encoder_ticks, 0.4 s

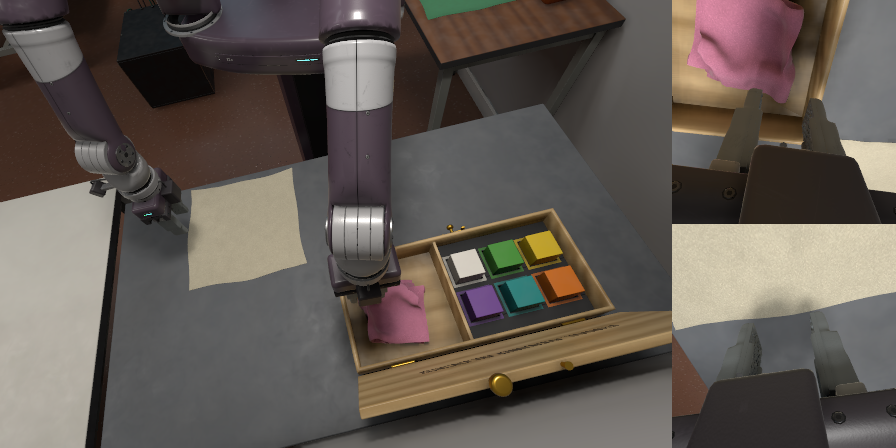R joints 1 33 39 86 0 21 -110, 443 -198 871, 0 0 -100, 95 31 0, 42. L joints 4 53 16 63 -1 46 14, 575 223 924, 1 1 -100, 29 -96 0, 36. Torso joints 765. Base. Camera 732 252 1475, -45 -15 -88, -13 99 -10
2064,2429,2492,3028,2049,2290,798,42,2089,2650,2235,2768,2041,2576,2202,36,765,0,0,2048

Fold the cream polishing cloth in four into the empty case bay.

2066,2441,2495,3019,2049,2283,796,42,2047,2574,2297,2873,2048,2488,2069,41,765,0,0,2048
